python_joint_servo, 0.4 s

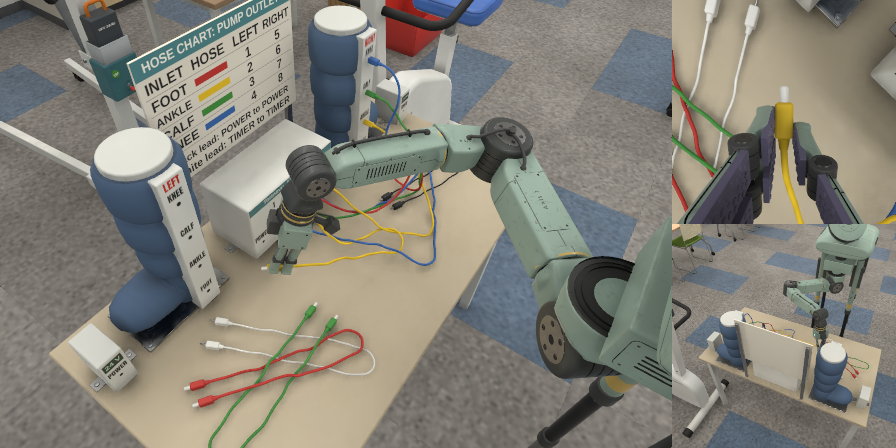R joints 50 97 -82 108 94 -80 16, 748 81 144, 20 18 -96, 67 -74 0, 13. Torso joints 619. Base. Camera 340 479 913, 37 -54 -76, -81 -58 2
arm.servo_j([0.871, 1.687, -1.439, 1.876, 1.648, -1.398, 0.285])
arm.gripper.move(0.013)
torso.move(0.619)
base.move(0.000, 0.000, 0.000)

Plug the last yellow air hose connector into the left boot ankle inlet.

arm.servo_j([0.554, 1.786, -1.525, 1.701, 1.535, -1.443, 1.073])
arm.gripper.move(0.006)
